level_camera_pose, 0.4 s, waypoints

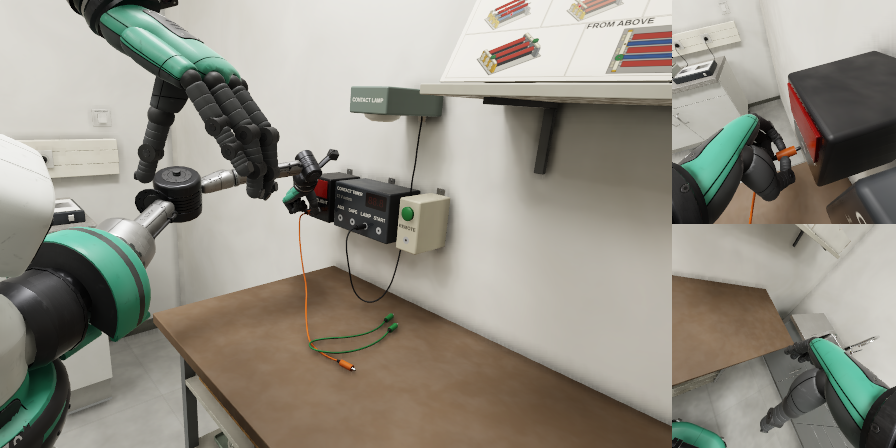R -114 68 380, 0 100 0, 98 0 -21, 96, tips 15 -12 123, 21 106 124, 4 106 125, -13 107 122, -28 104 102. L -62 323 1229, 32 89 31, 69 1 -73, 2, tips 18 -34 106, 18 -57 108, 6 -44 66, -10 -42 59, -21 -41 53. Base. Camera 531, 1 27 96, 100 -5 0
R471517345500600500598500479096t500500500i500500500m500500500r500500500l500500500 L485581557532589531569501427002t500500500i500500500m500500500r500500500l500500500 B500500500

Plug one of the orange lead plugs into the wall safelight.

L486581558532589532569501427000t500499499i501504498
